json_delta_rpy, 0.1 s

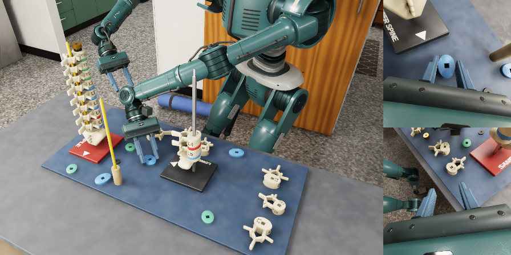R 480 -202 118, 0 72 -69, 100 1 0, 48. L 552 100 26, 15 71 -69, 98 -20 0, 35. Base. Camera 862 756 701, -46 -64 -61, -81 59 0

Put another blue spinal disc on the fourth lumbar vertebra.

{"left": {"grip": 0.25}}
